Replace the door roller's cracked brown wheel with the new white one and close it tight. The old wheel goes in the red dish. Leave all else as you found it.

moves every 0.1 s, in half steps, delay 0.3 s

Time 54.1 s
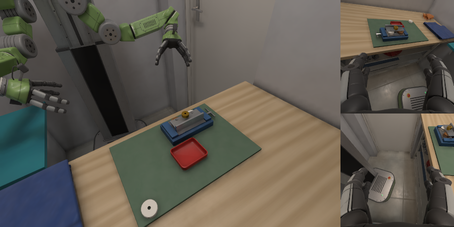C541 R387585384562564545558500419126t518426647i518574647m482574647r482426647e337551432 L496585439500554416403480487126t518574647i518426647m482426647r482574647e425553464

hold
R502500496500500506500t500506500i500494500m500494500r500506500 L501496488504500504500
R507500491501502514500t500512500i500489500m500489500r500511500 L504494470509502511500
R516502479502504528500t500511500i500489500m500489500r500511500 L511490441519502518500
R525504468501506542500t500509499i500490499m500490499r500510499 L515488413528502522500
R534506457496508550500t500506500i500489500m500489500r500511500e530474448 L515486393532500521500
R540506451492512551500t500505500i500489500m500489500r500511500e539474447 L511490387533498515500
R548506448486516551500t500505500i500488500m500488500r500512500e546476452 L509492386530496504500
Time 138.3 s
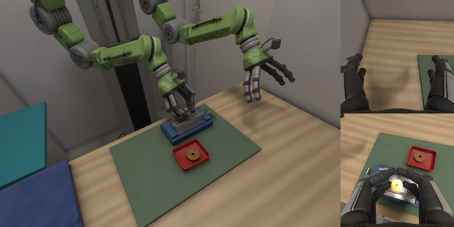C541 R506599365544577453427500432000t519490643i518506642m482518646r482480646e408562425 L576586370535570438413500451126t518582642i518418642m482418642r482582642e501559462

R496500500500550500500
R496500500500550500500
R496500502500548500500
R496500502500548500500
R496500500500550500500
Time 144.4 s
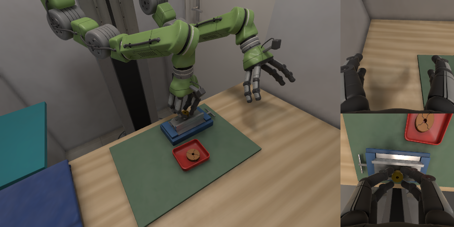C541 R504601368500600500419500442011t518487646i518514646m482515645r482486646e438546406 L576586370535570438413500451126t518582642i518418642m482418642r482582642e501559462

R496498502500596500500m500496500r500505500
R498498502500618500500m500496500r500505500
R498498500500624500500m500496500r500504500
R498500498498626500500m500495500
R496502496498626500500t501501500m500497500r500501500
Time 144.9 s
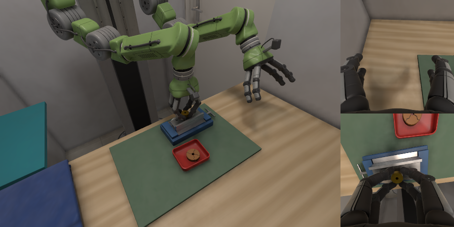C541 R504602368500600500404500473012t518486647i518515646m482510646r482492647e438548406 L576586370535570438413500451126t518582642i518418642m482418642r482582642e501559462

R496502498500626500500t501504499i500495499m500495498r500506497
R496498500500626500500t500508497i500489496m500490495r500512494
R498498500500626500500t500510496i500486495m500486493r500515493
R498498500500626500500
R496496500500626500500
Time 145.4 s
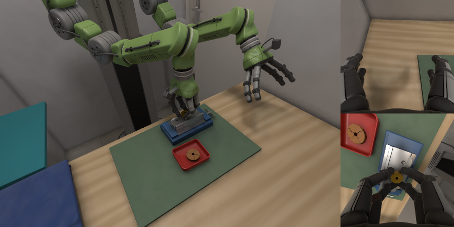C541 R504602368500600500432500573011t519487647i518515646m482508647r482494647e438552406 L576586370535570438413500451126t518582642i518418642m482418642r482582642e501559462

R496498500500624500500r500514493
R496498500500624500500r500512494
R496498500500626500500
R496496502500626500500
R496496502500626500500
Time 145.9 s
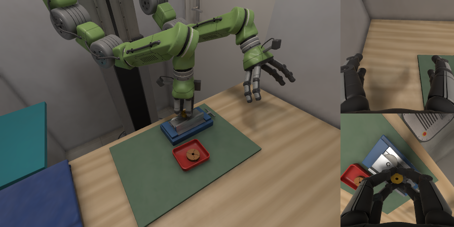C541 R504602368500600500535500594000t519492645i518508644m482505646r482498645e439555406 L576586370535570438413500451126t518582642i518418642m482418642r482582642e501559462

R496496502500626500500
R498496502500626500500
R498498502500626500500
R498496502500624500500
R498496502500624500500
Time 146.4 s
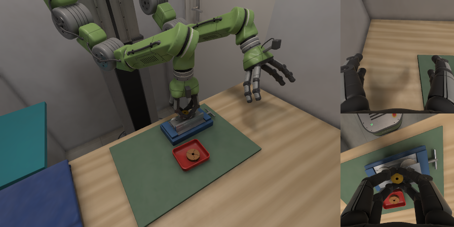C541 R504602368500600500599500511000t519492645i518508644m482506646r482499645e439557405 L576586370535570438413500451126t518582642i518418642m482418642r482582642e501559462

R498496502498618500500
R498496502498580500500t499502499i500496498m500493496r500505496
R498496502500528498500t499497501i500503501m500502499r500494500
R498492502500460498500t500493502i500507502m500509501r500487501
R498488502500406500500t500493502i500507503m500510502r500486502
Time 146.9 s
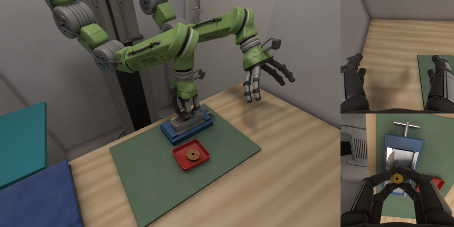C541 R504602368499600500556501417000t519492645i518508644m482506646r482499645e440559405 L576586370535570438413500451126t518582642i518418642m482418642r482582642e501559462

R498490502500378500500t500494501i500506502m500509501r500487501
R498496502500374500500i500502501m500504501r500493501
R496500502500374500500t499500500m500501500r500498500
R496500500500374500500t500501500r500501500
R496500500500374500500r500502500
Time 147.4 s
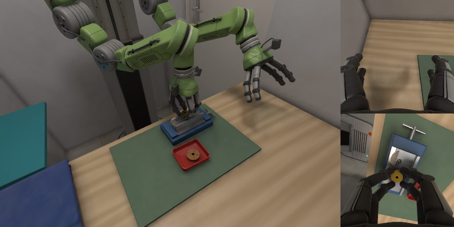C541 R504601368500600500583500444014t519485647i518515647m482514647r482486646e440558405 L576586370535570438413500451126t518582642i518418642m482418642r482582642e501559462

R498500500500372500500
R498498502500374500500
R498498502500374500500
R498498502500374500500
R498500500500374500500
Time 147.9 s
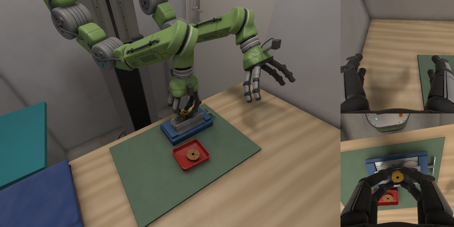C541 R504601368500600500587500550014t519485647i518515647m482515647r482485647e439556405 L576586370535570438413500451126t518582642i518418642m482418642r482582642e501559462

R498500500500372500500
R498498500500372500500
R498498502500374498500
R498498502500374498500
R496500502500374500500
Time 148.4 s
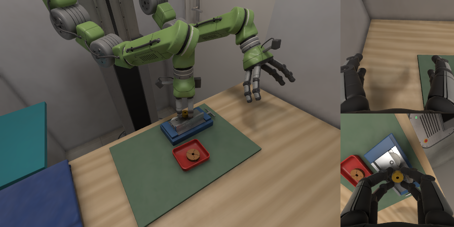C541 R504601368500600500493500600014t519485647i518515647m482515647r482485646e439553406 L576586370535570438413500451126t518582642i518418642m482418642r482582642e501559462

R496498500500374500500
R498498500500374500500
R498500500500374498500t500502500i500496499m500497500r500503500
R498504500500372498500t500503501i500494500m500495500r500505500
R496508502500382500500m500495500
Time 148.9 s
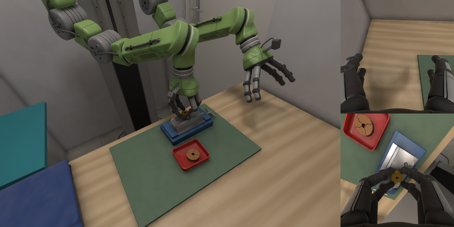C541 R504601368499600500407499538013t519486646i518515647m482515647r482485646e438550406 L576586370535570438413500451126t518582642i518418642m482418642r482582642e501559462

R498508502500426500500t500503501i500495500m500495500r500501500
Rt500505500i500494500m500495500r500499500
Rt500505500i500494500m500495500
R498498502500502500500t500501499i500497499m500497499r500503499
Rt500504497i500493496m500493496r500508497
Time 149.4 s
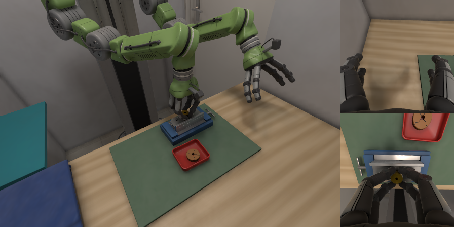C541 R504602368500600500417500444003t519491647i518510647m482510647r482489647e438547406 L576586370535570438413500451126t518582642i518418642m482418642r482582642e501559462

Rt500506496i500490494m500490494r500512495
R498498502500508500500i500491495m500491495r500510496
R498496502500550500500m500492497
R498496500500594500500t499505498
R498498500498620500500
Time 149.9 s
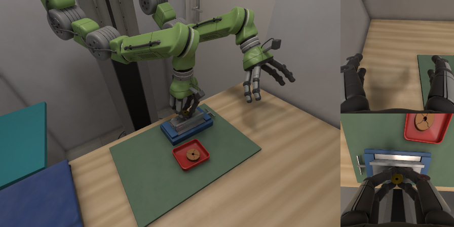C541 R504602368500600500417500444000t519493646i518506646m482507646r482490646e438547406 L576586370535570438413500451126t518582642i518418642m482418642r482582642e501559462

R498496500498624500500t499506498i500490496m500491497r500509497
R498498502500626500500t500507497i500489495m500490496r500510496
R498498500500626500500t500508496i500487494m500489494r500511495
R498498500500626500500r500511495
R498498500498624500500
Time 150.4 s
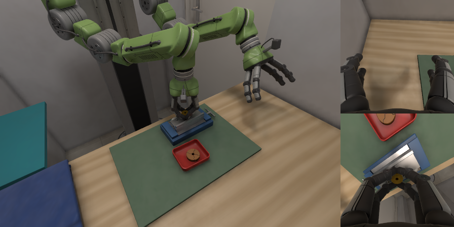C541 R504602368500600500401500516000t519494646i518506646m482506646r482492645e438550406 L576586370535570438413500451126t518582642i518418642m482418642r482582642e501559462

R498498500498624500500m500489495r500511495e500502498
R496498500500626500500
R496498500500626500500
R496498500500626500500
R498496500500626500500
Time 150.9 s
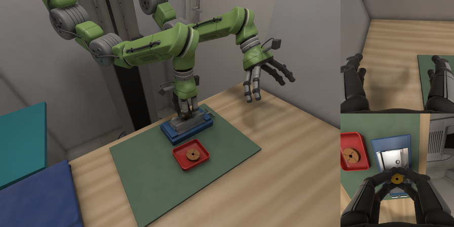C541 R504602368500600500470500595000t519494646i518506646m482505645r482493645e438553406 L576586370535570438413500451126t518582642i518418642m482418642r482582642e501559462

R498496500500626500500
R496498502500626500500
R496498502500624500500
R496498502500624500500
R498498500500626500500
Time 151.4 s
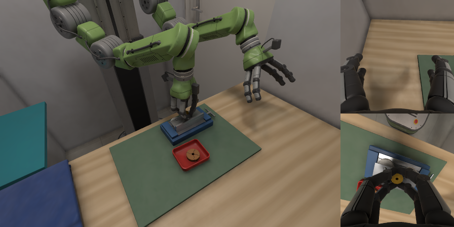C541 R504602368500600500572500570000t519494646i518506646m482505645r482493645e439555406 L576586370535570438413500451126t518582642i518418642m482418642r482582642e501558462

R498496502500626500500
R496496502500626500500
R498498502500626500500
R498498502500618500500m500489495
R498496502498578500500t499504498i500493496m500494497r500506497
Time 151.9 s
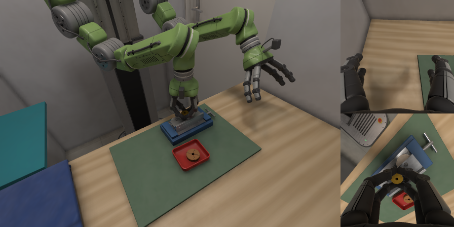C541 R504602368500600500595500467000t519494646i518506646m482505645r482493645e439557405 L576586370535570438413500451126t518582642i518418642m482418642r482582642e501558462

R498496502500528500500t499497500i500502499m500503500r500498500
R498492502500460500500t499492501i500508500m500509501r500493501
R498488502500408498500t500491501i500509501m500509501r500493501
R498488502500380498500t500492501i500508501m500509501r500493501
R496496500500374500500t500497500i500504500r500497500
